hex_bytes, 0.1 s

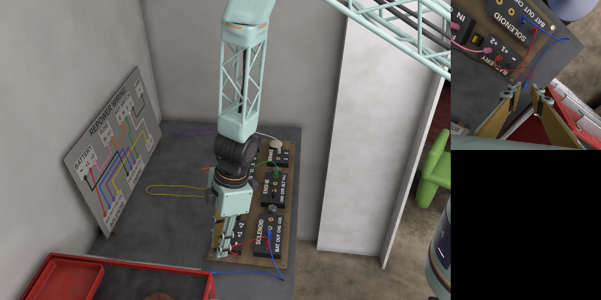R -66 911 730, -18 98 -11, 34 -4 -94, 29. Base. Camera 1027, -3 61 79, 100 6 0

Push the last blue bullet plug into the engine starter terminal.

81F7FF8978018247B9D5B800800800
